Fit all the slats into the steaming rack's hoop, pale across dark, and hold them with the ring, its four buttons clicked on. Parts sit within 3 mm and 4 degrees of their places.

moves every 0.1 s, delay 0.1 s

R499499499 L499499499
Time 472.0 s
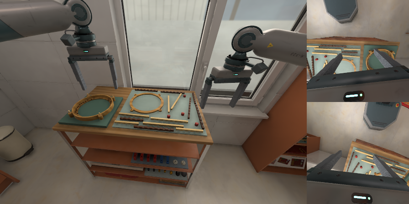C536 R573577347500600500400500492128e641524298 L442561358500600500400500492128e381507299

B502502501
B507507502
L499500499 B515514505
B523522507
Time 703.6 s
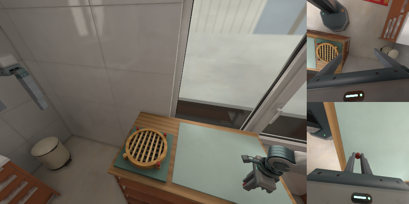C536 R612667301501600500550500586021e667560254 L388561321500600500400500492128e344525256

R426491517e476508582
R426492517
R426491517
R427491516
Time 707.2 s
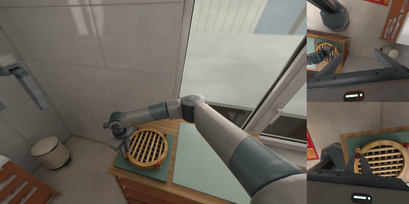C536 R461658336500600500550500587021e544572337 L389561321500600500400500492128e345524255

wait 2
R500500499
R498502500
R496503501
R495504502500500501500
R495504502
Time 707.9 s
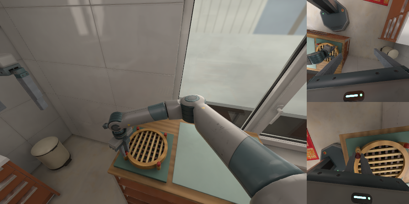C536 R460659336500600500550500587021e543573337 L389561321500600500400500492128e345524255

R496504501
R498504500
R499505500
R500506499
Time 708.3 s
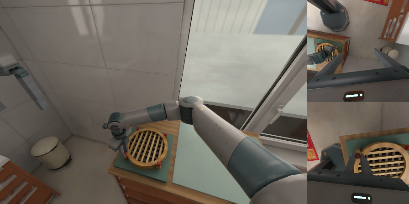C536 R459661337500600500550500587021e542574337 L389561321500600500400500492128e345524255

R501507499
R501507499
R501507499
R502506499
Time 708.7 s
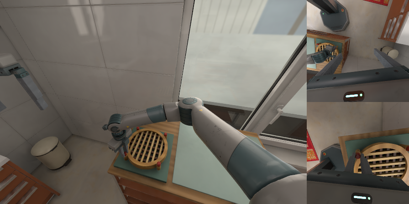C536 R458663337500600500550500587021e542576336 L389561321500600500400500492128e345524255

R502504499
hold
hold
R501500499500500500510
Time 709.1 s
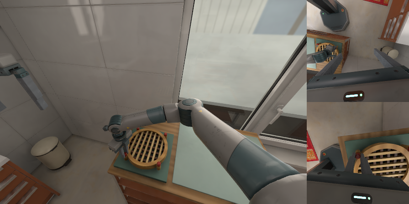C536 R458665337499600500550500587021e542576336 L389561321500600500400500492128e345524255

R501498499
R501492499
R501487499
R501484499
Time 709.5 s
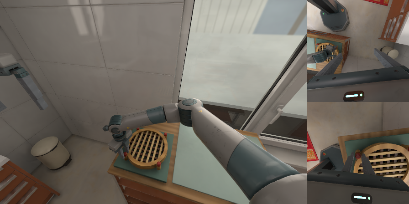C536 R458663337500600500550500587031e542576336 L389561321500600500400500492128e345524255

R501484499
R501488499
hold
hold
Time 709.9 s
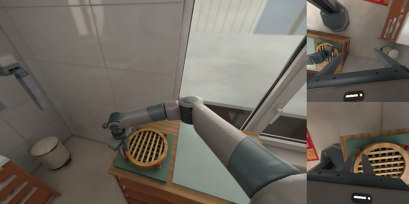C536 R458660337500600500550500587031e542573337 L389561321500600500400500492128e345524255

R501498499500500500469
hold
hold
hold
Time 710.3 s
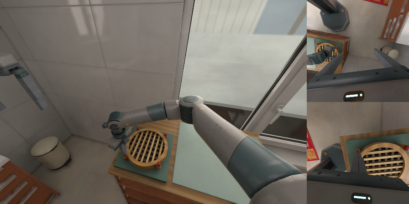C536 R458659337500600500550500587000e542573337 L389561321500600500400500492128e345524255

hold
R501502499
R501505499
R501508499
R501508499
R501508499
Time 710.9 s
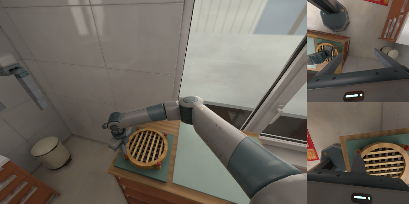C536 R458661337500600500550500587000e542574337 L389561321500600500400500492128e345524255

R501508499
hold
R501508499
hold
